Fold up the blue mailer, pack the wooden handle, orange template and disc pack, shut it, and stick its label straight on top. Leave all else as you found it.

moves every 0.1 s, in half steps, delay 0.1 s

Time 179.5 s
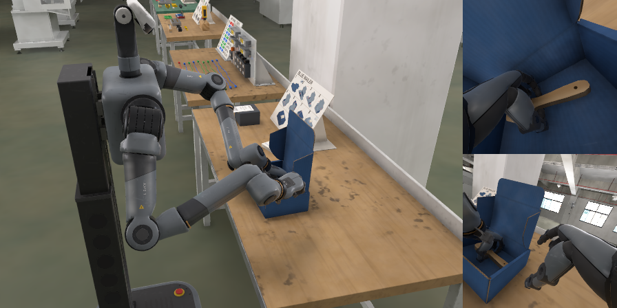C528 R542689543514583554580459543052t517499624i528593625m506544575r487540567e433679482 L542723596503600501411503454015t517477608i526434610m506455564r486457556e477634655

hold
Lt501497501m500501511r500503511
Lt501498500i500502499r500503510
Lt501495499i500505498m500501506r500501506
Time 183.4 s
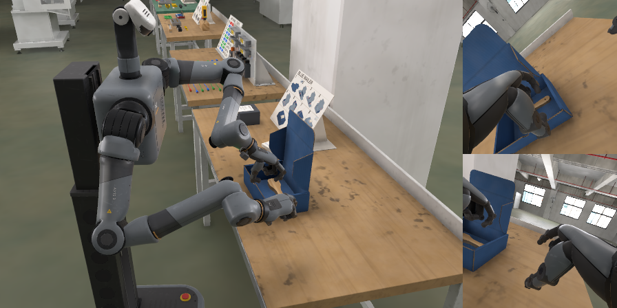C528 R532689509527583548588459522052t517499624i528593625m506544575r487540567e411679478 L527690561502600500403502478028t517484608i527424609m506456575r487460567e498617644

B500500430
L500500498 B500500426
R498500500 B500500422
B500500419
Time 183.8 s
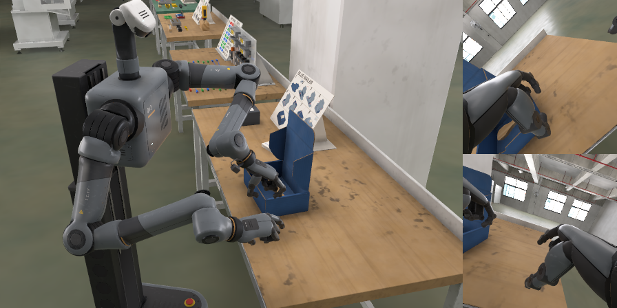C528 R517689485536583542591459503052t517499624i528593625m506544575r487540567e393679479 L523690536502600500400502499028t517484608i527424609m506456575r487460567e512617623

L498498500 B500500418
B500500416
B500500414
B500500415
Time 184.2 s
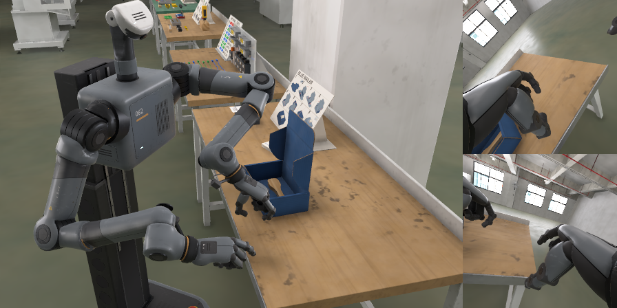C528 R493689460545583532589459481052t517499624i528593625m506544575r487540567e371679485 L512690508502600499403502523028t517484608i527424609m506456575r487460567e522617595

B500500415
B500500414
B500500415
R498498500 B500500417
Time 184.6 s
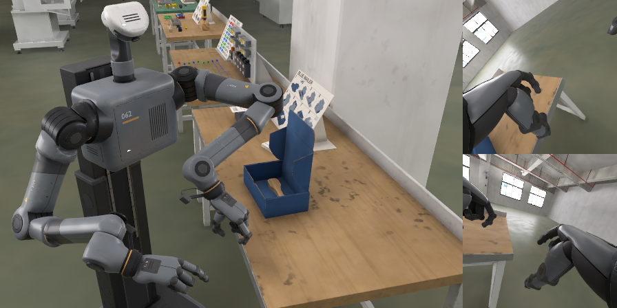C528 R463689441552583519581459459052t517499624i528593625m506544575r487540567e351679496 L493690483502600499412502547028t517484608i527424609m506456575r487460567e525617564

B500500420
B500500421
B500500425
R502500500 B500500428
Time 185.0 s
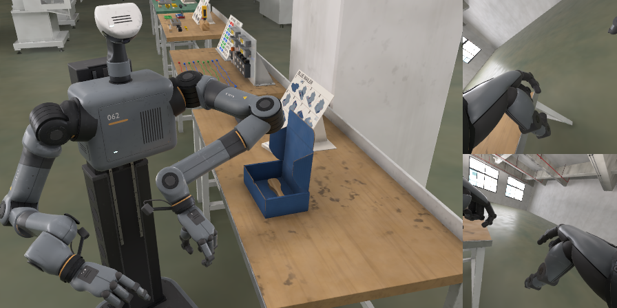C528 R430689431555583506569459440052t517499624i528593625m506544575r487540567e336679512 L470690465502600498426502567028t517484608i527424609m506456575r487460567e521617535

B500500433
B500500437
B500500442
B500500446
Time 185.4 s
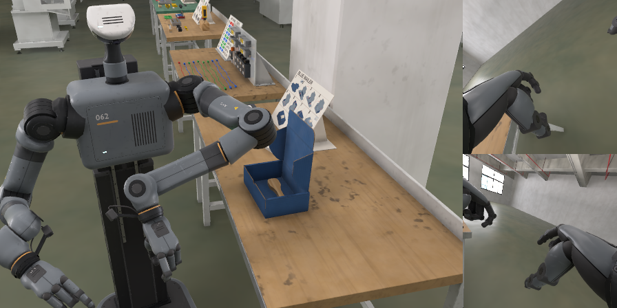C528 R402689429555583495555459427052t517499624i528593625m506544575r487540567e326679527 L447690454501600498441502581028t517484608i527424609m506456575r487460567e512617512

L502500500 B500500452
B500500458
R502500500 B500500464
L502500502 B500500470
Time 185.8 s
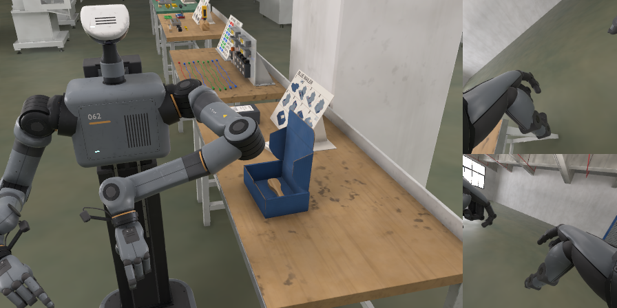C528 R381689431554583486544459420052t517499624i528593625m506544575r487540567e321679539 L430690449501600498454502589028t517484608i527424609m506456575r487460567e503617497

B500500477
B500500483
R504500500 L502500500 B500500490
hold
